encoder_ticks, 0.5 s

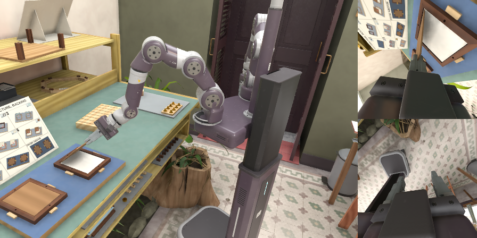R joints 53 -9 47 112 0 29 -52, 224 -402 172, 0 -1 -100, -1 -100 1, 71. L joints 50 34 25 108 13 -40 -121, 363 603 148, 39 69 -61, -67 -24 -70, 2. Torso joints 791. Base. Camera -566 1059 786, 60 -65 -46, -71 -70 6
2645,1949,2587,3319,2047,2379,1457,71,2620,2430,2329,3282,2196,1598,670,2,791,0,0,2048

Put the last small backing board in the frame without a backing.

2645,1949,2587,3319,2047,2379,1457,71,2617,2432,2329,3280,2200,1600,668,30,791,0,0,2048
